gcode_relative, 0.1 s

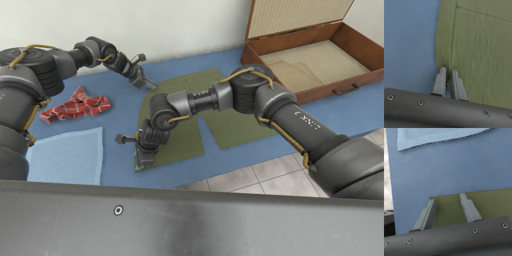R 296 224 19, -16 47 -87, 95 32 0, 49. L 694 235 18, 19 -55 -82, -95 -32 0, 10. Base. Head 3 60. Camera 116 3 605, 50 3 -87, 5 -100 0

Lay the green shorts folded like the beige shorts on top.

T1 G91 G1 X0.9 Y0.1 Z-1.4
T2 G91 G1 X0.0 Y0.0 Z0.0 A0.0 B0.0 C0.0 S5.6
